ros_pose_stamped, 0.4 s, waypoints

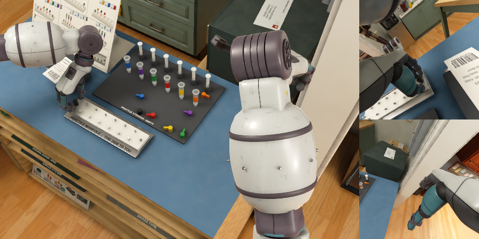R 792 -155 492, 0 0 -100, 100 0 0, 119, tips 21 -14 152, 30 130 154, 6 130 155. L 554 489 52, 0 0 -100, 97 23 0, 30, tips 21 -32 153, 34 -83 154, 9 -83 155. Base. Camera 285 -440 1189, 36 44 -82, 76 -65 -2
right_pose: {position: {x: 0.7922, y: -0.1553, z: 0.4917}, orientation: {x: 0.707, y: 0.707, z: 0.000, w: 0.001}}
right_gripper: {position: 0.1190}
right_thumb: {thumb_x: 0.0213, thumb_y: -0.0136, thumb_z: 0.1519}
right_index: {index_x: 0.0300, index_y: 0.1296, index_z: 0.1536}
right_middle: {middle_x: 0.0057, middle_y: 0.1302, middle_z: 0.1545}
left_pose: {position: {x: 0.5542, y: 0.4889, z: 0.0522}, orientation: {x: -0.621, y: -0.784, z: -0.002, w: 0.002}}
left_gripper: {position: 0.0303}
left_thumb: {thumb_x: 0.0211, thumb_y: -0.0323, thumb_z: 0.1529}
left_index: {index_x: 0.0340, index_y: -0.0832, index_z: 0.1544}
left_middle: {middle_x: 0.0087, middle_y: -0.0829, middle_z: 0.1547}
base: {forward: 0.0000, left: 0.0000, turn_left: 0.000}

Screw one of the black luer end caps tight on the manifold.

right_pose: {position: {x: 0.7915, y: -0.1549, z: 0.4923}, orientation: {x: 0.707, y: 0.707, z: 0.000, w: 0.000}}
left_pose: {position: {x: 0.5534, y: 0.4912, z: 0.0521}, orientation: {x: -0.249, y: -0.968, z: -0.001, w: 0.000}}
left_gripper: {position: 0.0301}
left_thumb: {thumb_x: 0.0213, thumb_y: -0.0321, thumb_z: 0.1529}
left_middle: {middle_x: 0.0087, middle_y: -0.0828, middle_z: 0.1547}
base: {forward: -0.0002, left: 0.0002, turn_left: 0.000}
